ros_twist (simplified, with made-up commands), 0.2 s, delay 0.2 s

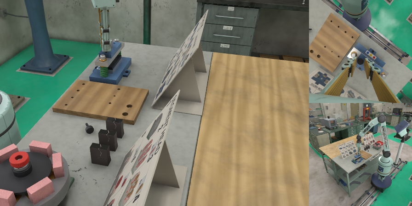R 375 -395 1010, 0 1 -100, 87 49 0, 33. Base. Camera -727 -860 1515, 81 18 -56, 24 -97 2

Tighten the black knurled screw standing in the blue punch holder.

twist: {linear: {x: 0.001, y: -0.002, z: 0.000}, angular: {x: 0.00, y: 0.00, z: 0.00}}
gripper: {position: 0.015}
cmd_vel: {linear: {x: 0.000, y: 0.000}, angular: {z: 0.00}}
